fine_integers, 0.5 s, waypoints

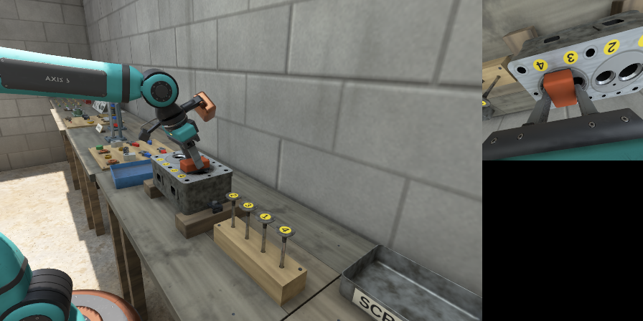R 479 -91 967, 40 -3 -92, 8 100 0, 45. Camera 114 -705 1233, 62 70 -35, 76 -65 3
47858,-9113,96704,1073,27316,-222,4516

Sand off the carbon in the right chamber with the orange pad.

48254,-5840,96471,1105,27353,-315,3546
